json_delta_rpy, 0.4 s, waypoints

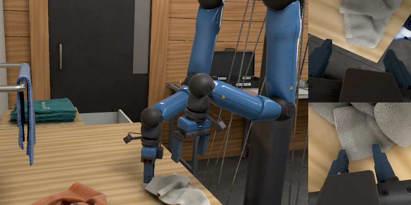R 404 22 826, 0 0 -100, 46 89 0, 45. L 342 209 981, 4 -15 -99, -96 -28 0, 94. Base. Camera 789 1136 1384, -32 -92 -23, -95 32 4

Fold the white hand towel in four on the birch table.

{"right": {"position": {"x": 0.1, "y": 0.0, "z": -2.1}}, "left": {"position": {"x": -0.1, "y": -0.1, "z": 0.1}, "grip": 0.99}}
